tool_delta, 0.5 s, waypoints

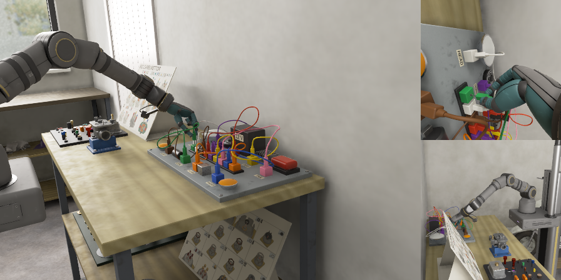R -75 303 1212, 39 82 -42, 76 -3 65, 1, tips 14 30 104, 13 49 105, 5 37 54. Base. Camera 378, -2 26 96, 100 6 0

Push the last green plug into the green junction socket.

R504501508500500500499t500504499i500496499m500500500 B500500500
